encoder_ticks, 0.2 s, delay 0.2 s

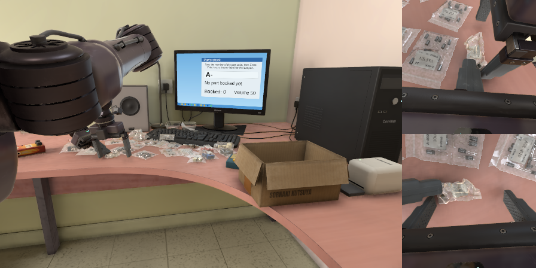R joints 107 16 -120 74 -74 14 -18, 590 -141 21, 9 -14 -99, -27 -96 11, 108. L joints 80 -7 -127 16 6 79 -100, 630 -100 15, -29 -79 -55, -94 34 1, 0. Torso joints 540. Camera -236 -384 321, 96 -10 -26, -10 -99 1
3270,2229,684,2890,1206,2205,1842,108,2956,1972,599,2234,2115,2946,911,0,540

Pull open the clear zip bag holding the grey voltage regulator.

3270,2228,684,2889,1206,2205,1842,108,2955,1971,597,2232,2114,2946,911,0,540
